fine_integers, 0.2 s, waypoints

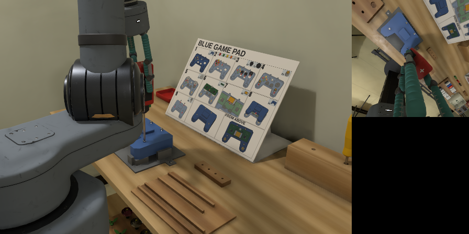R 476 156 222, 13 -3 -99, 95 -30 14, 49. Base. Camera -113 -379 486, 75 53 -41, 58 -82 0
47598,15558,22155,24475,17972,1372,4927,0,0,0

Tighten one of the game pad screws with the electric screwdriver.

47528,15642,21356,24496,18057,1210,1045,10,46,-1
